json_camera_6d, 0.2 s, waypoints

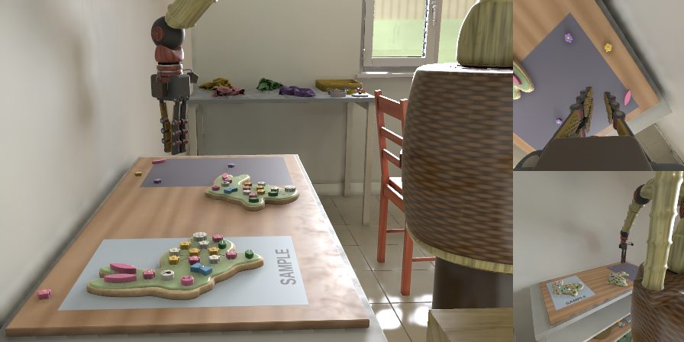R -213 -66 1366, 1 97 25, -83 -13 54, 24. Base. Camera 353, -1 -97 -25
{"arm": {"position": [-0.213, -0.066, 1.366], "rotation": [-0.556, 0.209, -0.805, -0.831, -0.131, 0.540], "gripper": 0.024}, "base": [0.000, 0.000, 0.000]}

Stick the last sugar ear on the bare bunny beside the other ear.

{"arm": {"position": [-0.244, -0.072, 1.404], "rotation": [-0.672, 0.188, -0.716, -0.740, -0.172, 0.650], "gripper": 0.024}, "base": [0.000, 0.000, 0.000]}
